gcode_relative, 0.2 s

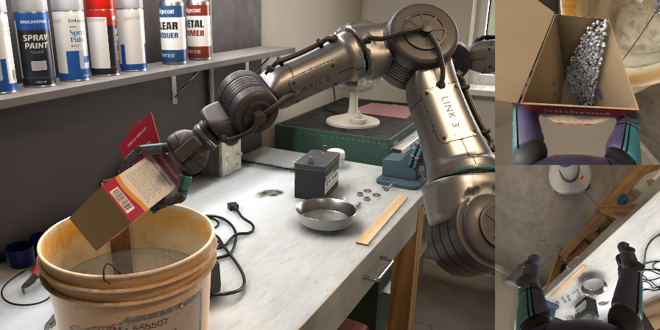R 323 45 274, 0 0 -100, 0 100 0, 83, tips 0 -50 96, 8 49 97, -8 49 97. L 186 547 319, 9 78 -62, -34 -56 -76, 47, tips 0 29 96, 8 -30 97, -8 -29 97. Camera -456 545 548, 93 -19 -30, -21 -98 -1

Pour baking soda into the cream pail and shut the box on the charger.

T2 G91 G1 X-10.4 Y-4.7 Z7.2 A-5.3 B-6.6 C0.3 S32.4
